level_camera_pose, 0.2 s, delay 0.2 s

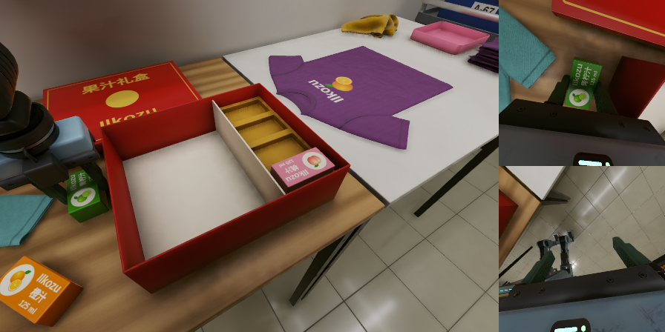R 365 97 92, 0 100 0, 100 0 -5, 110. L -276 311 222, -5 100 9, 86 0 51, 46. Base. Head 3 49. Camera 338, 0 75 66, 100 0 0
R591524273500600500600500495110 L431578306495600509586500551046 B500500500 E500500

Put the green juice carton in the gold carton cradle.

L431574306495600509586500551042
